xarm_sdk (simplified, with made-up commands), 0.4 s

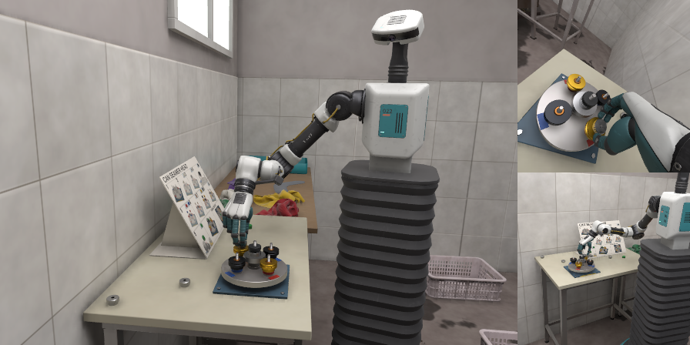R 432 -386 952, 0 -1 -100, 99 11 -1, 28, tips 15 25 124, 24 69 125, 7 69 125, -10 40 65, -22 39 59. Base. Camera 1445 43 1379, -92 -35 -20, -36 93 2
arm.set_servo_cartesian([431.9, -386.0, 952.2, -179.7, 0.3, 96.4])
arm.set_gripper_position(251)
arm.move_thumb(15.5, 25.3, 124.4)
arm.move_index(24.0, 68.6, 125.1)
arm.move_middle(6.5, 68.7, 125.0)
arm.move_ring(-10.2, 40.0, 65.5)
arm.move_little(-21.6, 38.8, 58.9)
base.move(0.0, 0.0, 0.0)

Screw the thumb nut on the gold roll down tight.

arm.set_servo_cartesian([432.8, -386.6, 946.1, -180.2, -0.1, 129.5])
arm.set_gripper_position(89)
arm.move_thumb(15.6, 28.8, 124.4)
arm.move_index(23.1, 66.5, 125.3)
arm.move_middle(6.3, 66.7, 125.3)
arm.move_ring(-10.2, 40.1, 66.4)
arm.move_little(-21.4, 39.0, 60.0)
base.move(-0.1, 0.0, 0.0)
